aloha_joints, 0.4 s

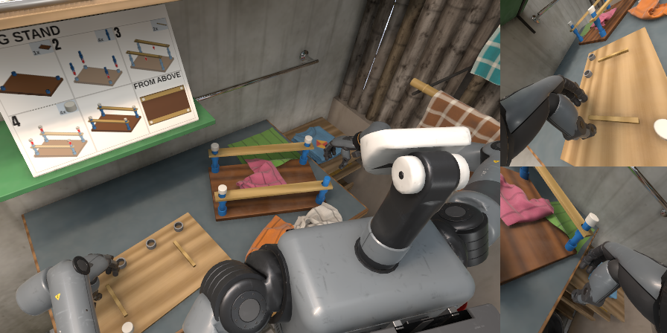R joints 66 78 -89 102 71 -26 25, 626 -288 876, 0 0 -100, 90 43 0, 46, tips 17 16 123, 26 78 124, 6 78 124, -15 78 121. L joints -45 43 40 120 88 -67 -47, 300 515 867, 5 -2 -100, -89 46 -5, 50, tips 17 -13 124, 27 -80 125, 6 -80 125, -16 -80 121. Torso joints 659. Base. Camera -156 283 1730, 67 -20 -71, -23 -97 7
[-0.783, 0.752, 0.692, 2.099, 1.538, -1.167, -0.818, 0.52, 0.017, -0.013, 0.124, 0.027, -0.080, 0.125, 0.006, -0.080, 0.125, -0.016, -0.080, 0.121, 1.145, 1.362, -1.554, 1.775, 1.246, -0.449, 0.430, 0.48, 0.017, 0.016, 0.123, 0.026, 0.078, 0.124, 0.006, 0.078, 0.124, -0.015, 0.078, 0.121, 0.659, 0.000, 0.000, 0.000]

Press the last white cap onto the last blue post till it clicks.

[-0.914, 0.559, 0.757, 2.219, 1.540, -1.213, -0.929, 0.53, 0.017, -0.014, 0.124, 0.027, -0.080, 0.125, 0.006, -0.080, 0.124, -0.016, -0.080, 0.121, 1.146, 1.362, -1.554, 1.775, 1.247, -0.450, 0.429, 0.48, 0.017, 0.016, 0.123, 0.026, 0.078, 0.124, 0.006, 0.079, 0.124, -0.016, 0.079, 0.121, 0.658, 0.000, 0.000, 0.000]
